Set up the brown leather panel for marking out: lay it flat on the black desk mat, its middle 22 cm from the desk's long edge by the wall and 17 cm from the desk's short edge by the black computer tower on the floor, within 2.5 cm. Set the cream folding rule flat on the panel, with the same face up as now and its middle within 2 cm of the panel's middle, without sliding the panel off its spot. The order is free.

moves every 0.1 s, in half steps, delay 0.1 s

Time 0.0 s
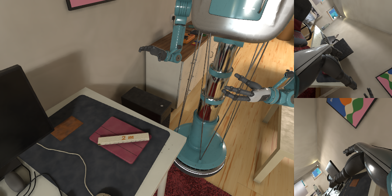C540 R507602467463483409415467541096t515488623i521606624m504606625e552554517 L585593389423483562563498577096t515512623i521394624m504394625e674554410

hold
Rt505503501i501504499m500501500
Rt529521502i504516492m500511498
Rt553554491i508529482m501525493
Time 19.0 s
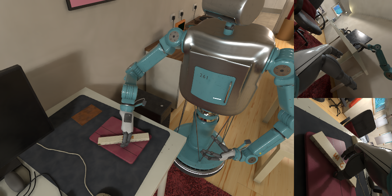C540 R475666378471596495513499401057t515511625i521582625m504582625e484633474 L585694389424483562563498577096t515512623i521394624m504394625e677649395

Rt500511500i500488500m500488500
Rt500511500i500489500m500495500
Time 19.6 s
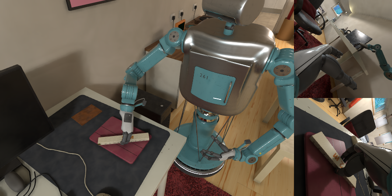C540 R475665378471596495513498401032t515522625i521569625m504568626e484633474 L585694389424483562563498577096t515512623i521394624m504394625e677649395

Rt501517496i500490498m500494498
Ri500490497
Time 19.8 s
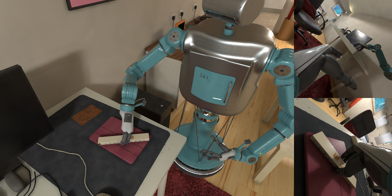C540 R475665378471596495513498401029t515524624i521568625m504568626e484633474 L585694389424483562563498577096t515512623i521394624m504394625e677649395

Rt501516496i500489497m500493497
hold
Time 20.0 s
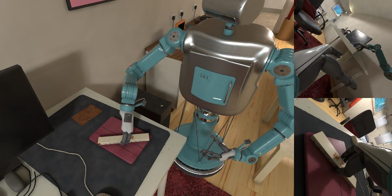C540 R475666378471596495513498401029t516524624i521568625m504568626e484633474 L585694389424483562563498577096t515512623i521394624m504394625e677649395

Rm500493498
hold
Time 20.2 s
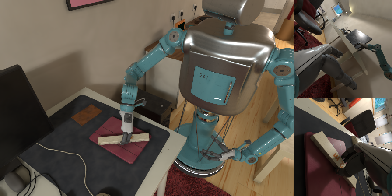C540 R475666378471596495513498401029t516524624i521568625m504568625e484633474 L585694389424483562563498577096t515512623i521394624m504394625e677649395

R500502502
R500492502
R498478502
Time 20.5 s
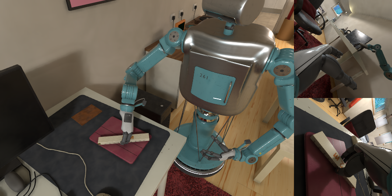C540 R475665378471596495513499401029t516524624i521568625m504568625e484633474 L585694389424483562563498577096t515512623i521394624m504394625e677649395

R489458506t500514497i499491498m501494498
R479450517500498500500t500511497i499493498m501495498
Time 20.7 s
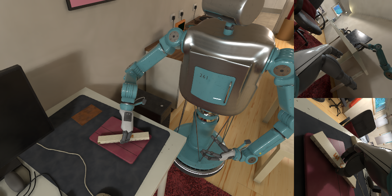C540 R475663378471596495513499401029t516524624i521568625m504568626e484632474 L585694389424483562563498577096t515512623i521394624m504394625e677649395

R456460534500494500500t500512497i499492498
R437476550500492500500t501514497i500491498m500494498
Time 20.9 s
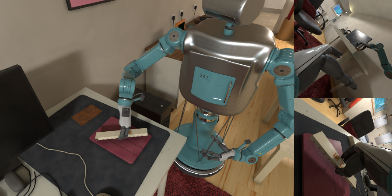C540 R472658380471596495514499401029t515523624i521568625m505568625e482630475 L585694389424483562563498577096t515512623i521394624m504394625e677649395

R425490561500490500500t501516496i500491498
R420496564500490500500t501517496i500490498m500494498
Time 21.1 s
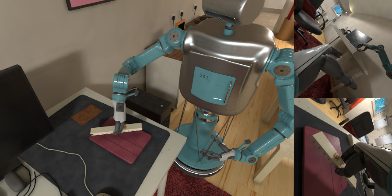C540 R465656386471596494517499401029t515523624i521568625m505568625e479626480 L585694389424483562563498577096t515512623i521394624m504394625e677649395

R418500565500490500500
R418500567500490500500
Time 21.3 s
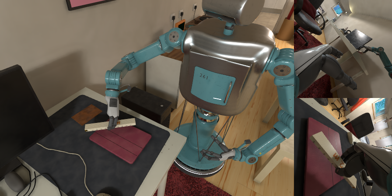C540 R456655393472596493521499402029t515524624i521567625m504568625e477622487 L585694389424483562563498577096t515512623i521394624m504394625e677649395

R418500567500490500500
R418500567502490500500
